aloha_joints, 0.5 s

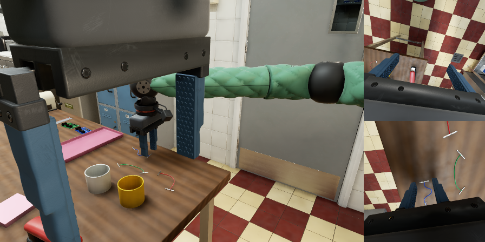R joints 82 28 -83 67 82 -90 30, 987 -186 846, 0 0 -100, -14 99 0, 36. L joints 86 48 -60 123 102 -114 76, 611 194 1109, 0 0 -100, 0 100 0, 110. Torso joints 577. Camera 495 298 1210, 56 -74 -37, -80 -60 -1
[1.495, 0.843, -1.052, 2.140, 1.779, -1.985, 1.326, 1.00, 1.438, 0.494, -1.450, 1.166, 1.436, -1.567, 0.526, 0.33, 0.577]

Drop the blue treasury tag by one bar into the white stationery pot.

[1.495, 0.843, -1.052, 2.140, 1.778, -1.985, 1.326, 1.00, 1.427, 0.493, -1.450, 1.162, 1.429, -1.557, 0.524, 0.33, 0.577]
